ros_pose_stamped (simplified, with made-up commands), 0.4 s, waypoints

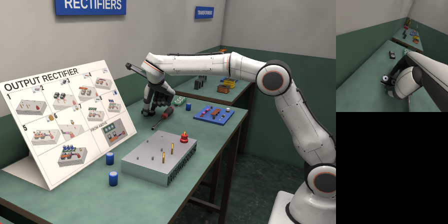R 777 -69 22, 27 -1 -96, 6 -100 3, 24, tips 22 35 176, 21 100 178, 9 62 106, -14 57 94, -30 56 85. Base. Camera 155 950 476, 43 -83 -36, -87 -48 6
pose: {position: {x: 0.7772, y: -0.0688, z: 0.0220}, orientation: {x: 0.990, y: 0.031, z: 0.135, w: 0.011}}
gripper: {position: 0.0244}
thumb: {thumb_x: 0.0219, thumb_y: 0.0350, thumb_z: 0.1761}
index: {index_x: 0.0214, index_y: 0.0998, index_z: 0.1784}
middle: {middle_x: 0.0088, middle_y: 0.0617, middle_z: 0.1057}
ring: {ring_x: -0.0139, ring_y: 0.0569, ring_z: 0.0940}
little: {little_x: -0.0302, little_y: 0.0556, little_z: 0.0846}
base: {forward: 0.0000, left: 0.0000, turn_left: 0.000}

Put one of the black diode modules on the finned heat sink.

pose: {position: {x: 0.7789, y: -0.0639, z: 0.0227}, orientation: {x: 0.990, y: 0.032, z: 0.132, w: 0.021}}
gripper: {position: 0.0151}
thumb: {thumb_x: 0.0210, thumb_y: 0.0406, thumb_z: 0.1767}
index: {index_x: 0.0216, index_y: 0.0898, index_z: 0.1785}
middle: {middle_x: 0.0086, middle_y: 0.0620, middle_z: 0.1054}
ring: {ring_x: -0.0147, ring_y: 0.0569, ring_z: 0.0941}
little: {little_x: -0.0294, little_y: 0.0556, little_z: 0.0846}
base: {forward: 0.0001, left: 0.0000, turn_left: 0.000}
